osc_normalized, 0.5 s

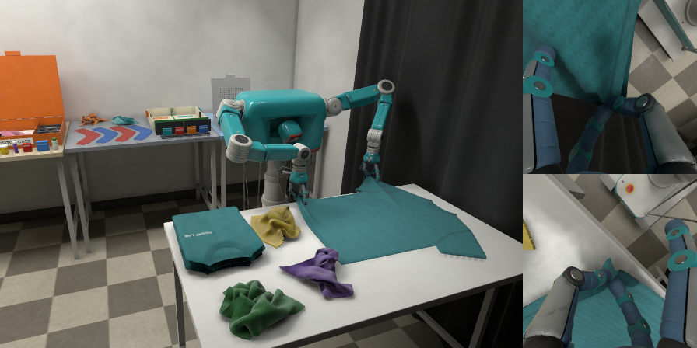R 337 -36 844, 0 1 -100, -1 100 1, 0, tips 0 -7 121, 75 0 122, 0 6 121, -75 0 122. L 219 440 843, -1 0 -100, 0 -100 0, 0, tips 0 6 121, 75 0 122, 0 -6 120, -76 0 122. Base. Camera 1757 -783 1615, -86 34 -39, 36 93 3

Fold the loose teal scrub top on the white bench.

[-0.005, 0.000, 0.002, 0.000, 0.000, 0.000, 1.00, 0.000, 0.000, 0.000, 0.000, 0.000, 0.000, 0.000, 0.000, 0.000, 0.000, 0.000, 0.000, -0.005, 0.000, 0.001, 0.000, 0.000, 0.000, 1.00, 0.000, 0.000, 0.000, 0.000, 0.000, 0.000, 0.000, 0.000, 0.000, 0.000, 0.000, 0.000, -0.646, 0.000, 0.002]
